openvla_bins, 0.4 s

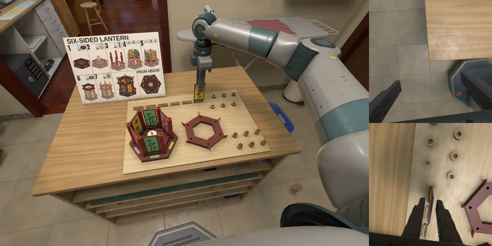R 71 -167 757, 0 64 77, 16 76 -63, 24. L -516 101 370, 0 64 77, 97 -19 16, 128. Base. Head -14 50. Camera 579, 0 -64 -77

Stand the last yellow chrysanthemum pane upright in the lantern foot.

128 128 128 128 127 129 0 128 128 128 128 128 128 255 128 128 128 128 128
